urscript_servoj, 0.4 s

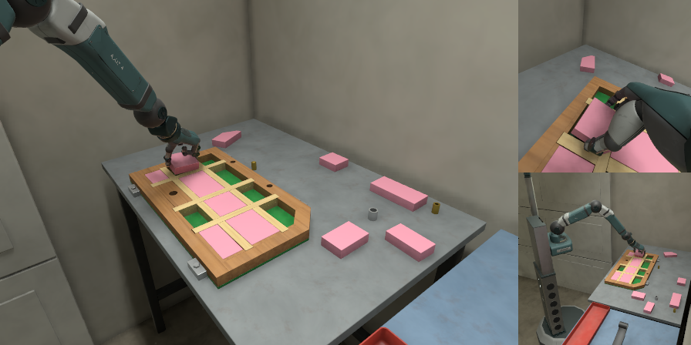R joints 21 58 86 -2 40, 705 -208 66, 26 31 -91, 62 -78 -9, 49, tips 16 4 124, 15 91 125, 6 44 66. Torso joints 745. Base. Camera -225 -505 524, 88 7 -48, 5 -100 -5
servoj([0.3600, 1.0136, 1.5026, -0.0421, 0.6925])
rq_move(125)
set_thumb([0.016, 0.004, 0.124])
set_index([0.015, 0.091, 0.125])
set_middle([0.006, 0.044, 0.066])
set_torso([0.745])
set_base([0.000, 0.000, 0.0000])

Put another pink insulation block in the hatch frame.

servoj([0.3492, 1.0417, 1.4822, -0.0577, 0.7071])
rq_move(165)
set_thumb([0.016, 0.010, 0.124])
set_index([0.016, 0.085, 0.126])
set_base([0.000, 0.000, 0.0002])
